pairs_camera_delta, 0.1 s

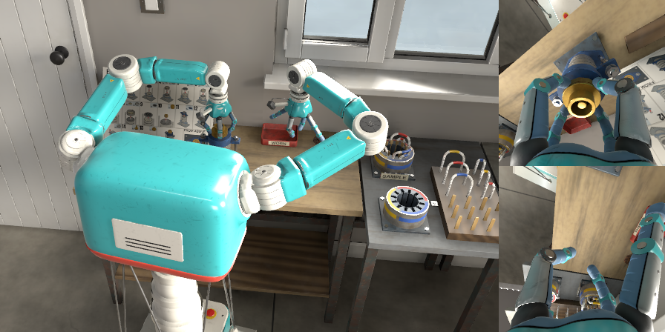R 152 -115 1703, -2 76 65, 61 -51 61, 28, tips 0 -21 124, 96 0 109, 0 21 123, -96 0 108. L -101 -119 1758, -1 76 65, -99 7 -10, 48, tips 0 29 122, 30 0 122, 0 -32 123, -31 0 122. Camera 1247, 2 -76 -65

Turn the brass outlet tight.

R: position x=+0 y=+0 z=-1 grip=-1 index index_x=+0 index_y=+0 index_z=+0 middle middle_x=+0 middle_y=+0 middle_z=+0 ring ring_x=+0 ring_y=+0 ring_z=+0 | L: position x=+0 y=+1 z=-2 rotation rx=-0.1 ry=+3.0 rz=+2.6 grip=-15 thumb thumb_x=+0 thumb_y=-25 thumb_z=-12 index index_x=-35 index_y=+0 index_z=-19 middle middle_x=+0 middle_y=+38 middle_z=-21 ring ring_x=+37 ring_y=+0 ring_z=-20
